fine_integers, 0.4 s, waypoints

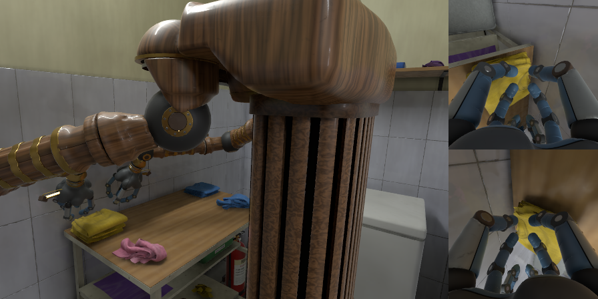R 814 -68 138, 54 18 -82, -66 69 -29, 35, tips 0 -27 179, 27 0 179, 0 27 179, -27 0 179. L 814 128 139, 54 -17 -82, 65 70 29, 35, tips 0 27 179, 27 0 179, 0 -28 179, -27 0 179. Base. Camera -287 607 592, 57 -80 -17, -81 -59 3
81438,-6813,13845,-10453,23136,-877,3484,0,-2703,17859,2723,2,17881,3,2741,17855,-2720,1,17880,81382,12808,13916,10287,23200,901,3537,0,2741,17887,2707,-19,17856,39,-2756,17920,-2668,20,17875,0,0,0

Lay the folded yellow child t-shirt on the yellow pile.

85786,-4432,10898,-11993,22497,-1332,4219,0,-3031,17859,3092,2,17882,3,3111,17855,-3085,1,17884,85827,10193,10837,11751,22573,1313,4159,0,3087,17887,3107,-18,17856,39,-3038,17919,-3032,21,17879,3,10,3
